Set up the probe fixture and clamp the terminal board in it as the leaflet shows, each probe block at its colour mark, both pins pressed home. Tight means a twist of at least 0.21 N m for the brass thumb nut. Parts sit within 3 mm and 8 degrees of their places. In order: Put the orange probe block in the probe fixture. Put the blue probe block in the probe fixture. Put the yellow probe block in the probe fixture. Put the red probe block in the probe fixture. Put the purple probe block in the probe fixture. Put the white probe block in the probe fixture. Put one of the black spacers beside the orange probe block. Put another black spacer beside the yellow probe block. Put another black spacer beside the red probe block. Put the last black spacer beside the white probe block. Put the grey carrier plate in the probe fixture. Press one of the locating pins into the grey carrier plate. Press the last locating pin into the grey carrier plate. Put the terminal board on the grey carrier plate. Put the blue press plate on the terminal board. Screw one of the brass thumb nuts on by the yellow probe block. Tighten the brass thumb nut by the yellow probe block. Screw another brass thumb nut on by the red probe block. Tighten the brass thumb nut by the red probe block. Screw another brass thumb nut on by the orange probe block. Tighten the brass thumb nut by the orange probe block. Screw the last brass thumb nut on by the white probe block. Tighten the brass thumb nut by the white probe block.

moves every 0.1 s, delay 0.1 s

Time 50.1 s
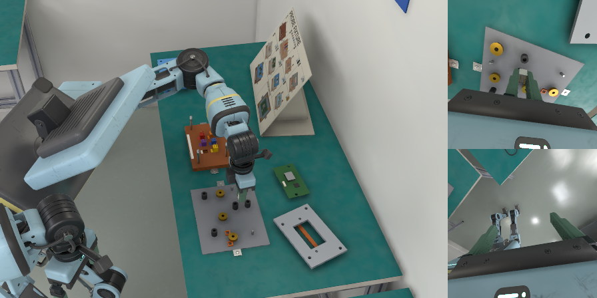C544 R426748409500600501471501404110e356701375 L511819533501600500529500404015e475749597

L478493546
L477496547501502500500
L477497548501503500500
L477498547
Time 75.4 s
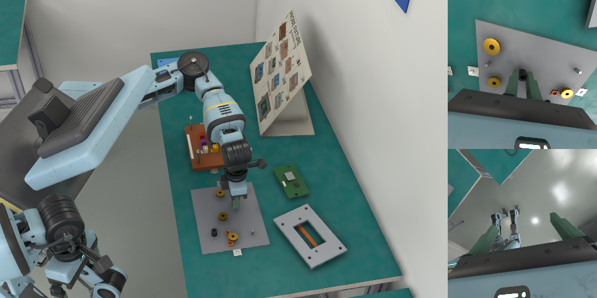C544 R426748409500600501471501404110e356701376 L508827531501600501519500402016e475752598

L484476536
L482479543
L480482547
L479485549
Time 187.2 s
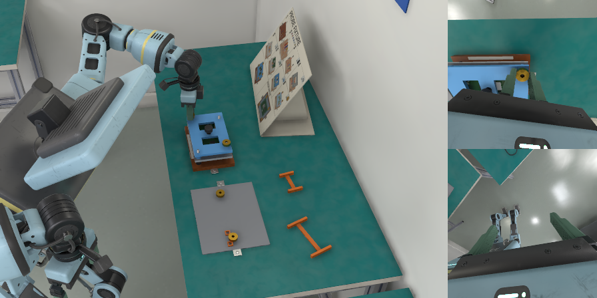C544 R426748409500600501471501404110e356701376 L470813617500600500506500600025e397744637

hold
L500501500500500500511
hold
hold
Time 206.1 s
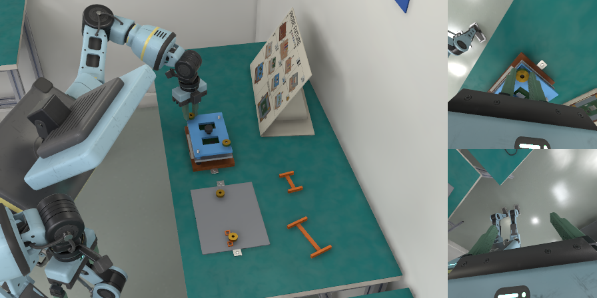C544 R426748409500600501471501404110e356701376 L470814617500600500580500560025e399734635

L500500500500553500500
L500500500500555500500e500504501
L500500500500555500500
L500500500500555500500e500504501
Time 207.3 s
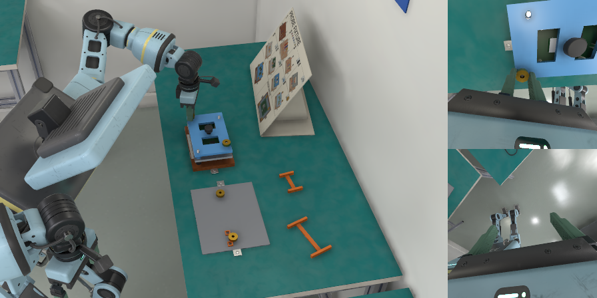C544 R426748409500600501471501404110e356701376 L470814617500600501478500402025e398740636

L500499501500555500500
L500499501500555500500
L500499501500555500500e498504501
L500499501500555500500
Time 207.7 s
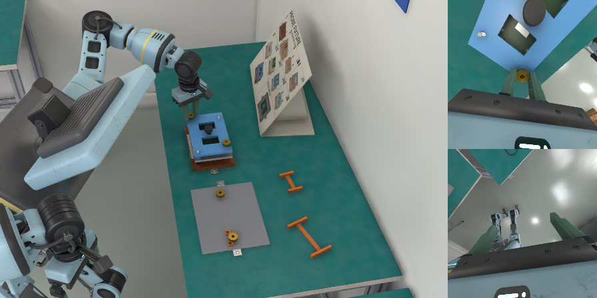C544 R426748409500600501471501404110e356701376 L470814617500600501414500449025e398741636

L500499501500555500500
L500499501500555500500e500502500
L500499501500555500500
L500499501500555500500e499505501
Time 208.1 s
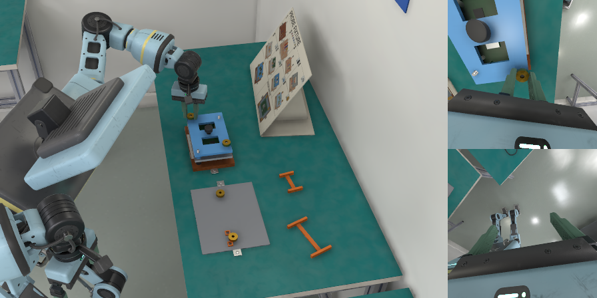C544 R426748409500600501471501404110e356701376 L470814617500600500404500529025e397742637

L500499501500555500500
L500499501500552500500
L500499501500533500500
L500499501500513500500
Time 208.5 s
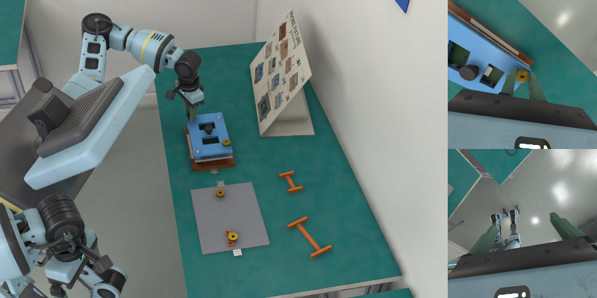C544 R426748409500600501471501404110e356701376 L470814617500600500449500586025e397743637

hold
hold
L500499500500502500511
hold
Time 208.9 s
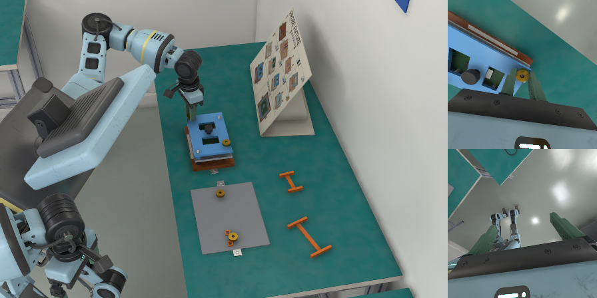C544 R426748409500600501471501404110e356701376 L470814617500600500453500588025e397743637

hold
hold
L500499500
L500494500
L500488499500499500500
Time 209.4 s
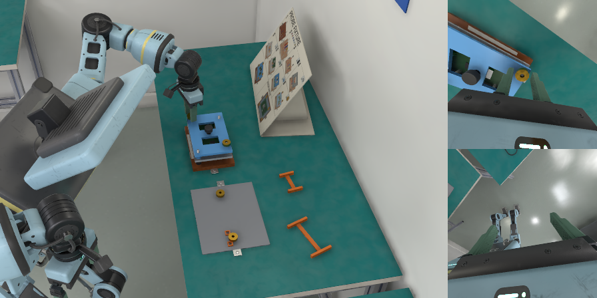C544 R426748409500600501471501404110e356701376 L470814617500600500455500589036e397743637

L502483494501496500500e502502500
L504481488500493500500e505505501
L508485477500488500500
L512491467500484500500
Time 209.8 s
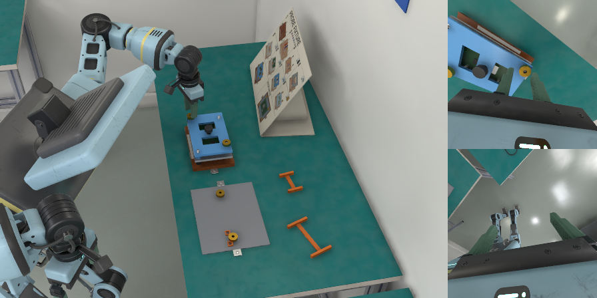C544 R426748409500600501471501404110e356701376 L471807615500600500450500586036e397744637

L513498461500482501500
L513502460500481501500
L513505461500481500500
L514506460500481499500
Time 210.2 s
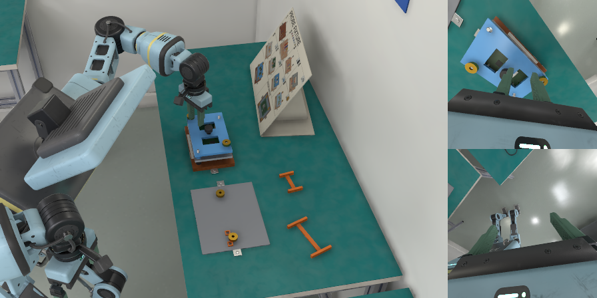C544 R426748409500600501471501404110e356701376 L477805599499600501429499571036e410747637

L514506460500481500500
L514507460500481500500
L513507460499481500500
L513507460499481500500
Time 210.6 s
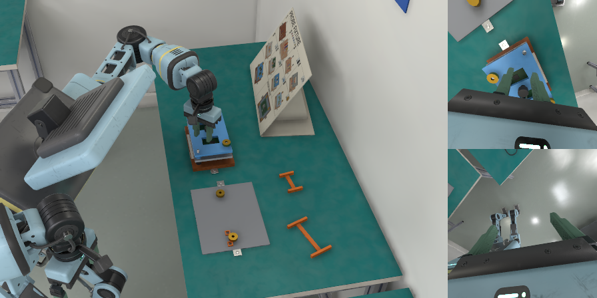C544 R426748409500600500471501404110e356701376 L483808582500600501412499548036e427755635

L514507460500481500500
L514508460500481500500
L514509460500481499500e537519477
L513511461500481499500
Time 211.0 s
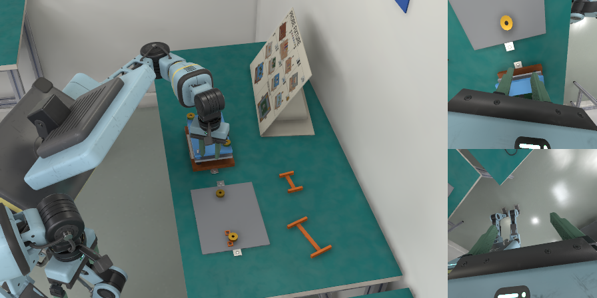C544 R426748409500600500471501404110e356701376 L489811564499600500402499521036e445765627

L513514462500482500500
L512517465500483500500
L509520473500487500500
L506520482499492500500
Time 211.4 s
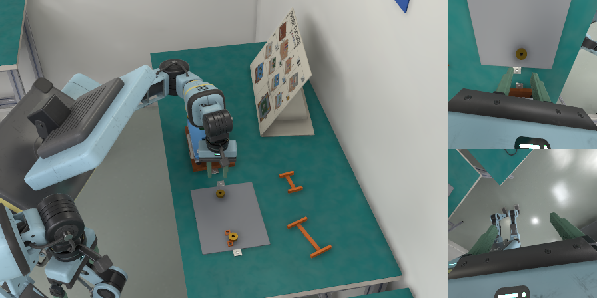C544 R426748409500600500471501404110e356701376 L495817548500600501400500494036e460773615

L503516492499496500500
L501512498
hold
hold
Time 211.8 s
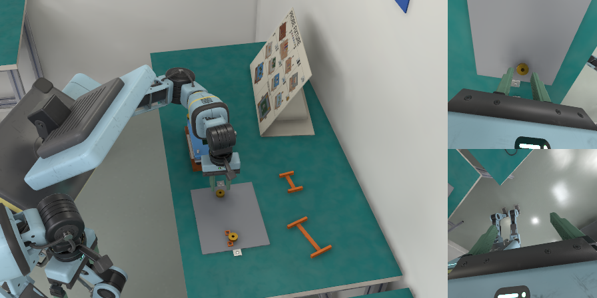C544 R426748409500600501471501404110e356701376 L496824543499600500401499486036e462777612

hold
hold
hold
L500506500
L500512499
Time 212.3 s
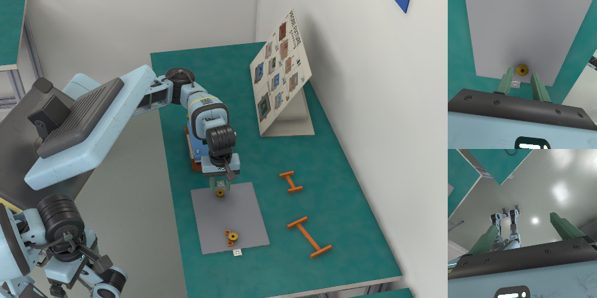C544 R426748409500600501471501404110e356701376 L496825543500600500401500487036e462777612

L500513499
L500510500
L500506500
hold
